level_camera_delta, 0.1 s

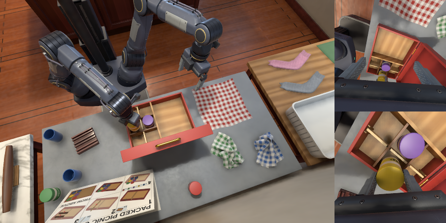R -191 806 272, 0 100 0, 89 0 -46, 57. L 84 619 408, -17 98 -12, 54 0 -84, 110. Base. Camera 1730, -2 93 38, 100 2 0

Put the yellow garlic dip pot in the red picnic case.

R500521500500500500492 L500500500 B500500500
